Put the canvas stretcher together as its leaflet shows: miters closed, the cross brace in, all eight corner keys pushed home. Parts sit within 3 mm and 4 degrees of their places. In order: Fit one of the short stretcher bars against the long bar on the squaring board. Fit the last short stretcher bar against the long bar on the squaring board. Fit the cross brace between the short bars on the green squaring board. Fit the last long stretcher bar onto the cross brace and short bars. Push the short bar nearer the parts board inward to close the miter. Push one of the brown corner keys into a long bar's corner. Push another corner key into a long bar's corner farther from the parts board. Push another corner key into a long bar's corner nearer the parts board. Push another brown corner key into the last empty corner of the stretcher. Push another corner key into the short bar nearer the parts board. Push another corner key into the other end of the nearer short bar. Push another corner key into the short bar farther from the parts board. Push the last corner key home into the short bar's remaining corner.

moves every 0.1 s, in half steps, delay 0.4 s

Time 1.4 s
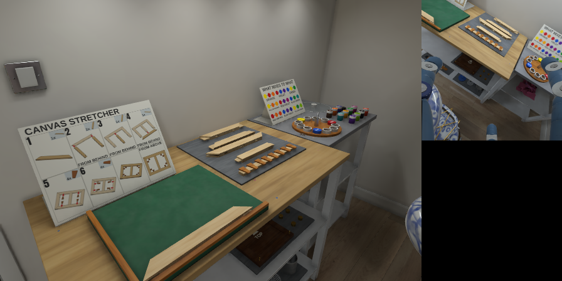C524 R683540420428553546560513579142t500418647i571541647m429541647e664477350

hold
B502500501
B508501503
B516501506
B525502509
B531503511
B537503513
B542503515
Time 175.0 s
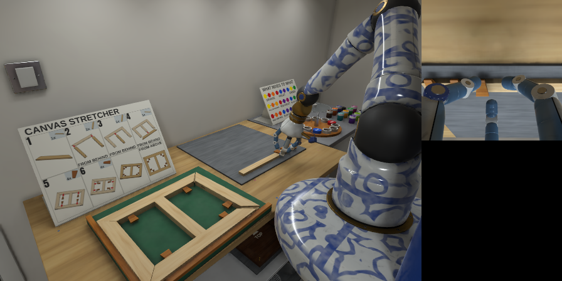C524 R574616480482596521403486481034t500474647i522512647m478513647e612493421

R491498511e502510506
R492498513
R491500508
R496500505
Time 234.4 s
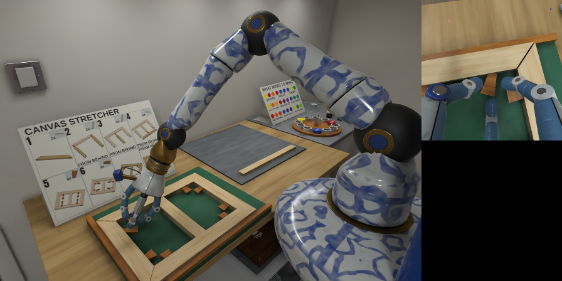C524 R447615385457586472489526596031t500477646i520512647m480512646e529501410

R489494505
R486494504
R486496504
R488496503
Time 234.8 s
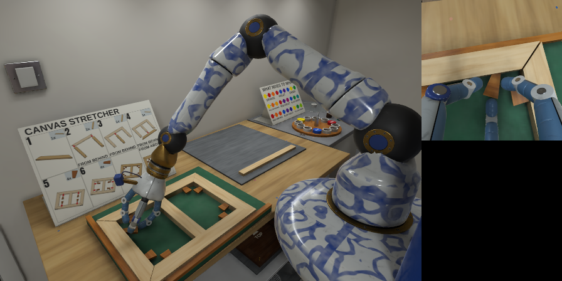C524 R447617384457586471489526596031t500477646i520512647m480512646e529503411

R487496502
R487498499
R490498499
R494498499
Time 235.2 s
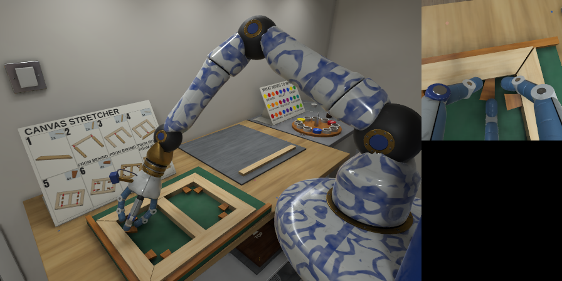C524 R444616385457586471489527596031t500477646i520512647m480512646e528503410

hold
hold
hold
R500496500
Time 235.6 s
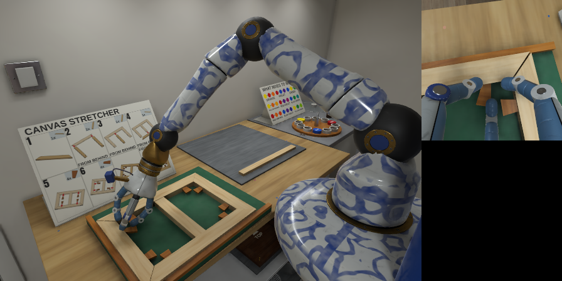C524 R442616385457586471489526596031t500477646i520512647m480512646e526504410

R503492501
R522494500
R538500499
R528508498
R509512499
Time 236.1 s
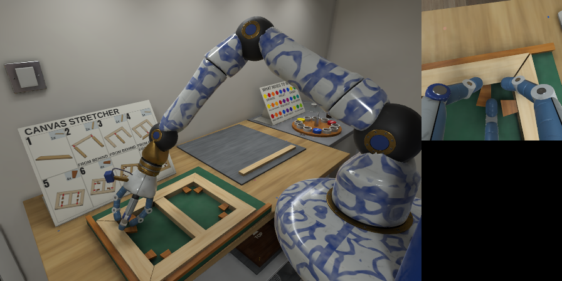C524 R442615385457586471489526596031t500477646i520512647m480512646e526504409

R500512500
hold
hold
R500500500
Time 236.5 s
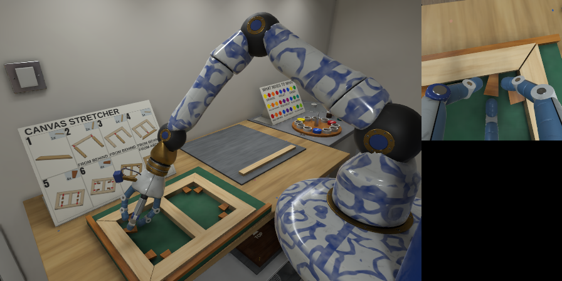C524 R447616384457585471489526596031t500477646i520512647m480512646e529502411

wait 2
R497500499
R494502499
R493500500
R493498500
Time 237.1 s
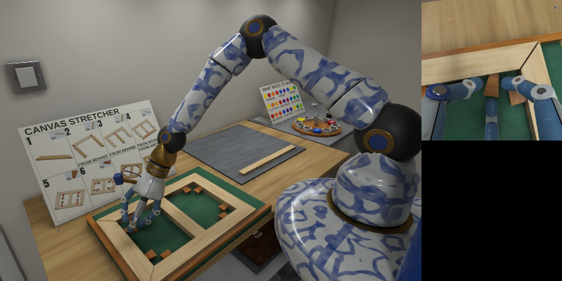C524 R447617384457586471489527596031t500477646i520512647m480512646e529503411

R492496503
R491496504
R489496502
R490498499m501500500
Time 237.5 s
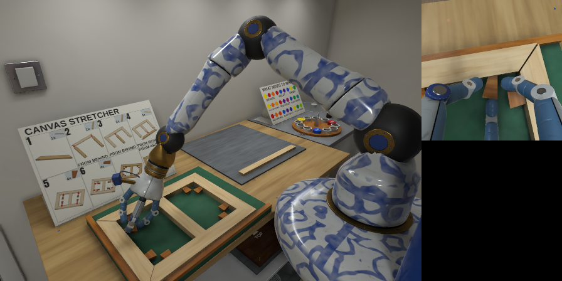C524 R446617384457586471489526596031t500477646i520512647m480512646e528503411

R489498498
R488498496
R489500498m505499499
Rm507498499
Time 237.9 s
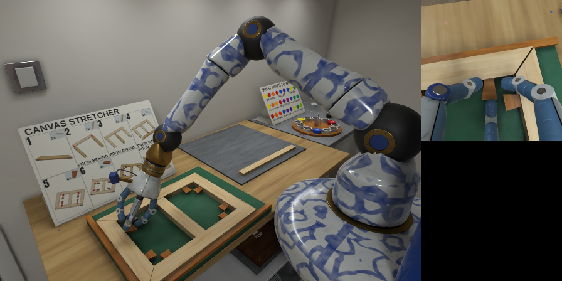C524 R444617385457586471489526596032t500477646i520512647m478512647e527503410

Rm508498498
Rm509498498
Rm509498498
Rm510497498
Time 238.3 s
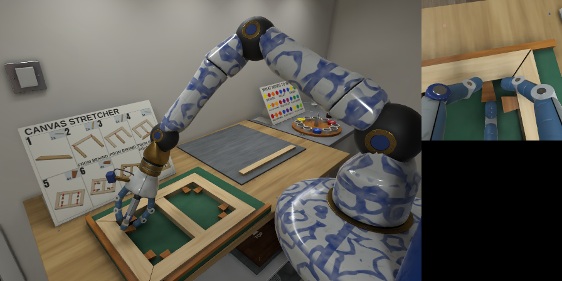C524 R443616385458586471489526596034t500477646i520512647m475513648e526504409

Rm510497497
Rm510496497
R498500497m507497498
Rm497500501
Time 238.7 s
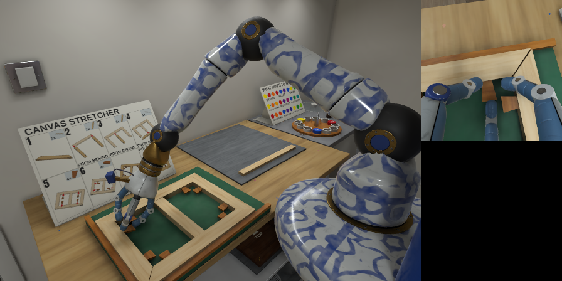C524 R443616385457586471489526596033t500477646i520512647m477513647e526504409

Rm495501501
R503500501m495501501
R505498504
R506498506
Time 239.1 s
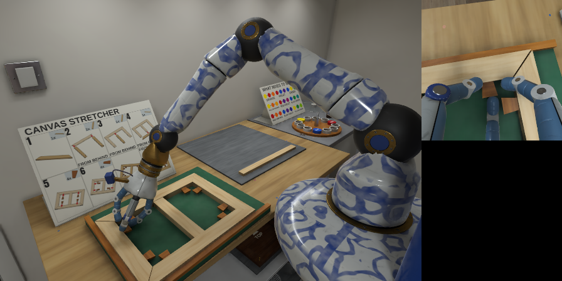C524 R442616385457586471489526596028t500477646i520512647m485511645e526504409

R505498504
R504498502
R503500501
hold
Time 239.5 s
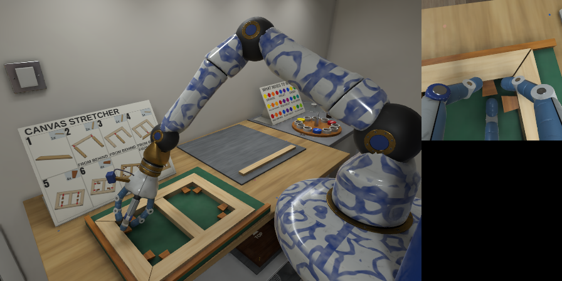C524 R443616385457586471489526596031t500477646i520512647m480512646e526504410

hold
R501494502t500498500i502501500m498501500
R504488502t500492500i507503500m493504500
R505478504t500487500i511506500m489506500
R503472505502498499500t500484500i514508500m486508500
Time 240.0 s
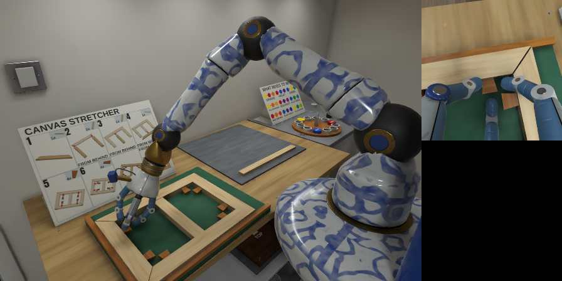C524 R443616386457586471489526596031t500477646i520512647m480512646e527504410

R502480511508494497500t500487500i512507500m488507500e506486494
R499492517513486494500m492505500e495492489
R498496526518480491500e487494480
R498498530522476490500
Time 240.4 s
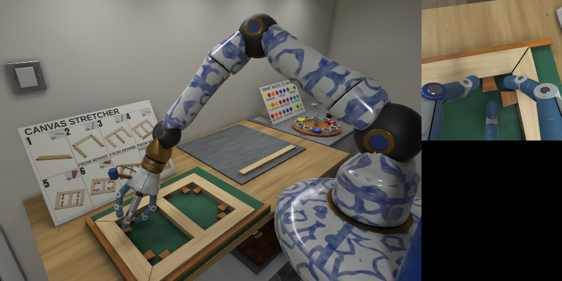C524 R444614386457586471489526596044t500469647i526515647m474515646e528502410

R498498533523474487500
R498496533522472486500
R498498533520472487500
R498498533520472487500
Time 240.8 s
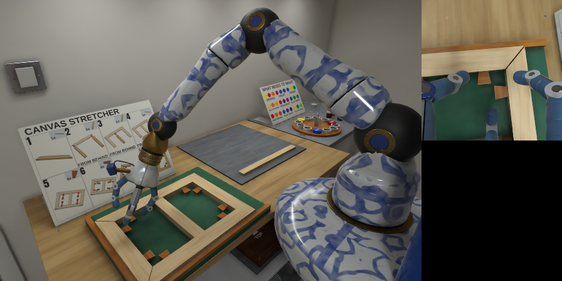C524 R444611390463590475480519596070t500456647i537521647m463522646e528499408

R498498533521472484500
R498498533518472483500
R498500533518472483500
R498498533516472484500
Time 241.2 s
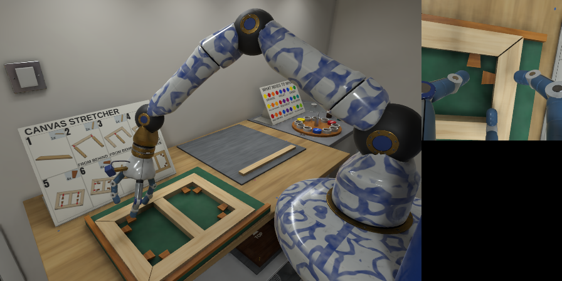C524 R444611398476596483461506592071t500456647i538522647m462522646e524500404

R499498527513476487500
R500502522511482488500
R501520512507490493500
R498534501
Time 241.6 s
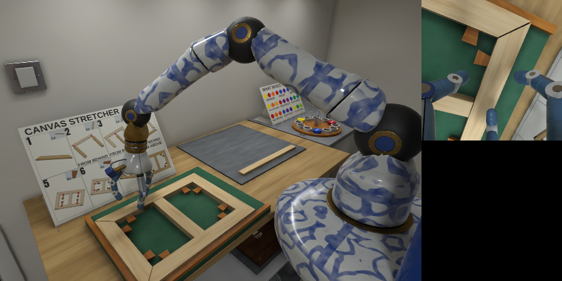C524 R444610406491599493442500582071t500456647i538522647m462522646e519504401

R498534501
R500526500
R502518499500500500500
R500510500
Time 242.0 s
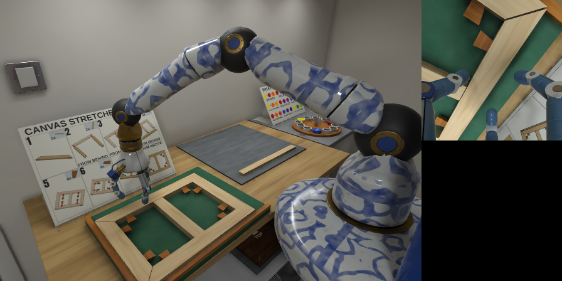C524 R445612410500600500432500573071t500456647i538522647m462522646e515509399

hold
hold
hold
R505498497
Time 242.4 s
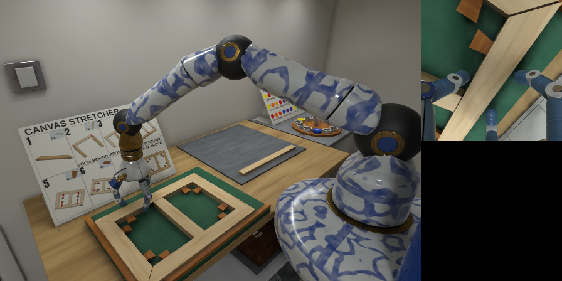C524 R445618410500600500432500573071t500456647i538522647m462522646e514513399

R507498493
R507498493
R506500494
hold
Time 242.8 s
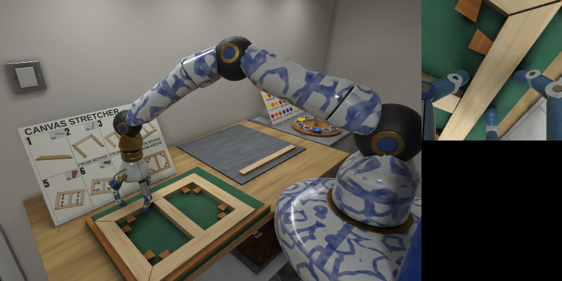C524 R444618410500600500432500573071t500456647i538522647m462522646e514513399

R503500498
hold
hold
hold
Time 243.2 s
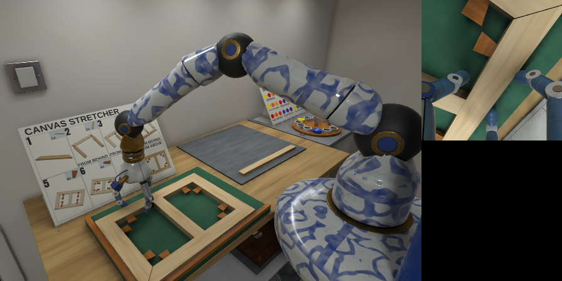C524 R446618409500600500432500573071t500456647i538522647m462522646e514511399

R497498502m499499500
R494492506
R494478506
R499464503
R503454501500498500500
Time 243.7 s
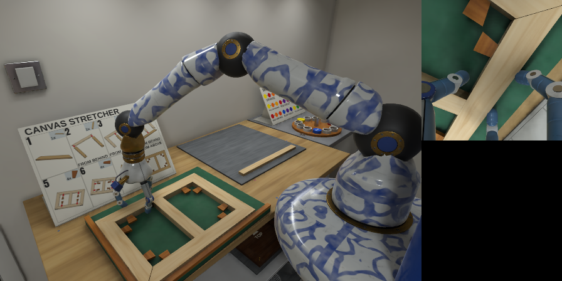C524 R446618409500600500432500573072t500456647i538523647m462522646e514511399

R509448496501494502500t500497500i502501500m498502500
R531442484503482505500t500492500i507504500m493505500
R554436473504470509500t500487500i512507500m488507500
R570436465506460513500t500484500i515508500m485508500e577404497
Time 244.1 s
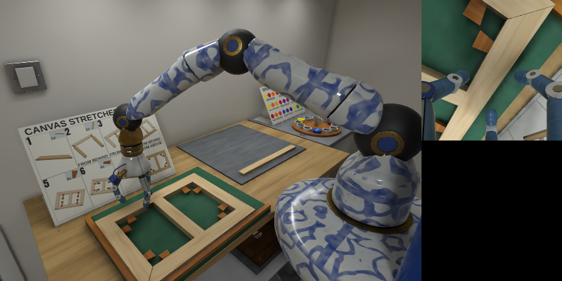C524 R445613410500600500431500573072t500456647i538522647m462521646e515509399

R577442463509456513500t500482500i516509500m485509500e584408489
R578444462511456512500t500482500i516509500m485509500e584416478
R581444463512454511500t500482500i516509500m485509500e590422469
R579444464512454511500t500486500i512507500m488507500
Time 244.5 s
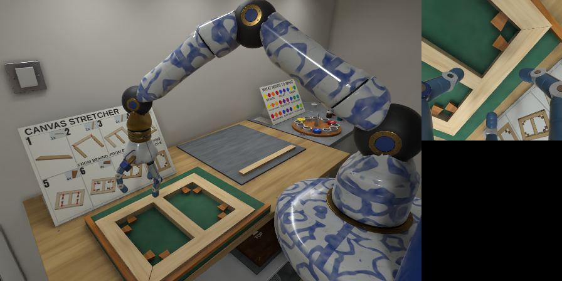C524 R453600406494600502421494560092t500446647i546527647m453527647e524496398

R577446463512456511500t500493500
R573450466514460510500i502501500
R568456469514464507500
R550470478511472505500
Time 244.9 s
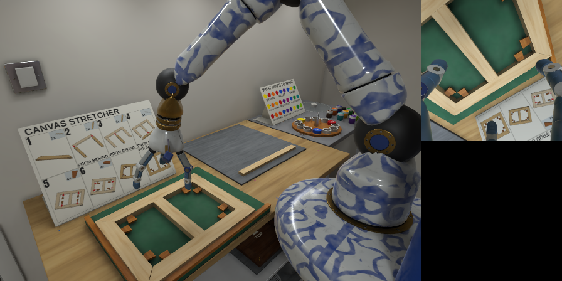C524 R470587398482598506406481529139t500422647i567539647m433538647e543476393

R530482487507482503500
R513492494
hold
hold
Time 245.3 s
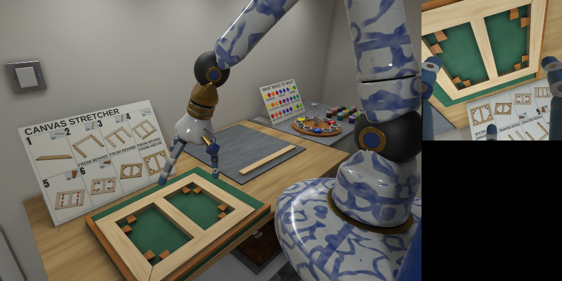C524 R485576391472595509404472500142t500418647i571541647m429541647e562464380

hold
hold
hold
hold
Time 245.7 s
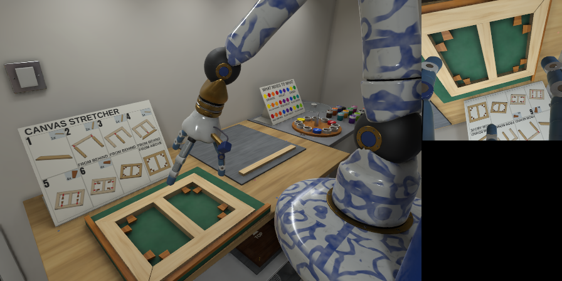C524 R487575390470595509405471494142t500418647i571541647m429541647e567462375

hold
hold
hold
hold
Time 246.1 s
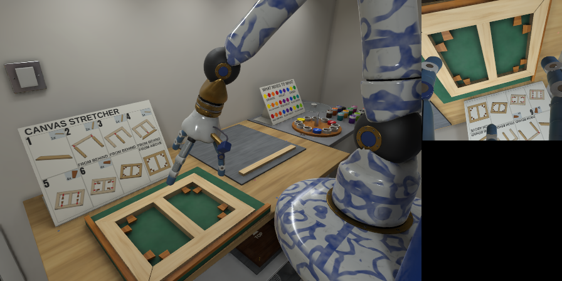C524 R487575390470595509405471494142t500418647i571541647m429541647e567462376

hold
hold
hold
